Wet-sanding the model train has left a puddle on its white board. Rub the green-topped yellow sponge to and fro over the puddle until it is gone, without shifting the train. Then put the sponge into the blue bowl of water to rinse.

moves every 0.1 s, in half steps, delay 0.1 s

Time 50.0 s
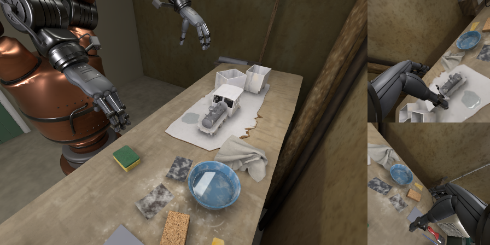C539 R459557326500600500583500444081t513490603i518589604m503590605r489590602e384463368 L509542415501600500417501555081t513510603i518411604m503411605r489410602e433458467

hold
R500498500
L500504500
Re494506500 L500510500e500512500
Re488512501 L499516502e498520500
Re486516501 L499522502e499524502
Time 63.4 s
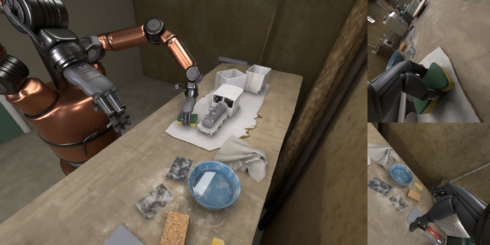C539 R459557326500600500583500444081t513490603i518589604m503590605r489590602e369492369 L502630412500600500526500597037t513489605i517439606m503440605r489438603e465546483

L483502473
L493502489
hold
hold
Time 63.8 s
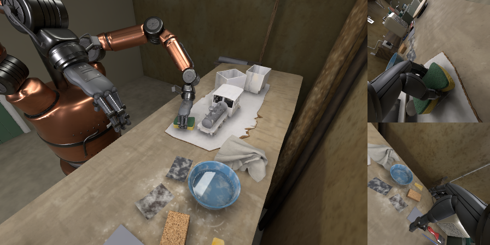C539 R459556326500600500583500444081t513490603i518589604m503590605r489590602e369492369 L500630408501600500525500597037t513489605i517439606m503440605r489438603e466544480

L488486485496494499500
L478466469491486498500
L470446454489478497500
L463434443485472498500
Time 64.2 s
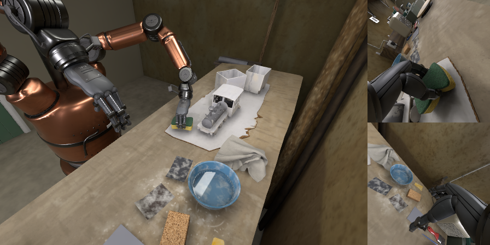C539 R459557326500600500583500444081t513490603i518589604m503590605r489590602e369492369 L497625403502600496519503598037t513489605i517439606m503440605r489438603e465541481

L469432434483470498500
L479438427484470496500
L496446420484470496500
L511456415484472496500
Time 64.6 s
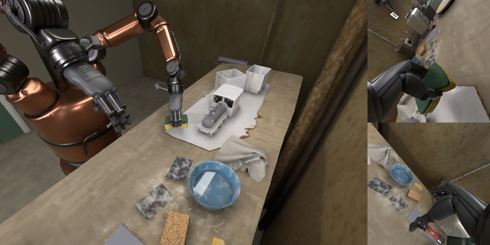C539 R459556326500600500583500444081t513490603i518589604m503590605r489590602e369492369 L491612388507599486497514599037t513489605i517439606m503440605r489438603e461530478

L527466413483472496500
L538474412483470496500
L544480413484470496500
L546484412484470496500
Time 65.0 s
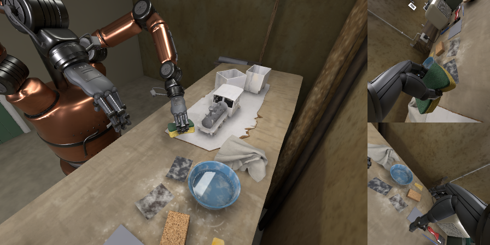C539 R459557326500600500583500444081t513490603i518589604m503590605r489590602e369492369 L498605369513596476476527593037t513489605i517439606m503440605r489438603e460527465

L546488414484470496500
L546492412484470496500
L546498412484470496500
L546504412484468496500
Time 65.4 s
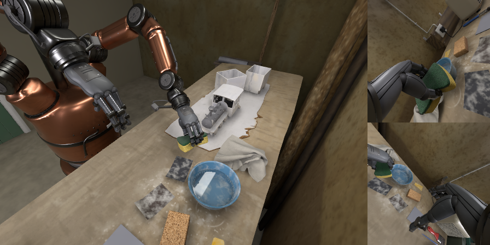C539 R459557326500600500583500444081t513490603i518589604m503590605r489590602e369492369 L508602350522592469458538582037t513489605i517439606m503440605r489438603e459529447

L546512414484470496500
L543516419486472495500
L535518435489476497500
L525512452491482496500
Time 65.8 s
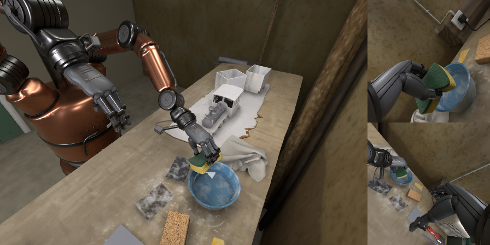C539 R459557326500600500583500444081t513490603i518589604m503590605r489590602e369492369 L518604332531588465443547567037t513489605i517439606m503440605r489438603e453540425

L513506478
hold
L500500502
hold
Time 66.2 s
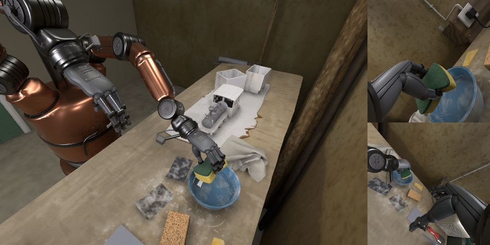C539 R459557326500600500583500444081t513490603i518589604m503590605r489590602e369492369 L520605327535587464440550562037t513489605i517439606m503440605r489438603e449546417

L500504500
L501520498
L504538493
L506554490
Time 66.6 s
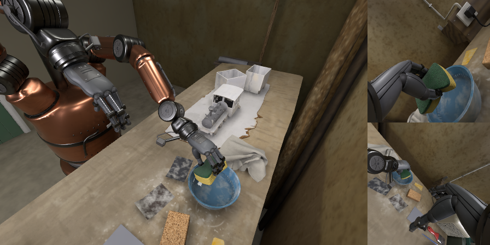C539 R459556326500600500583500444081t513490603i518589604m503590605r489590602e369492369 L521608327535587464440550563037t513489605i517439606m503440605r489438603e449548416

L505560488
L504550491
L502534493
L501518498
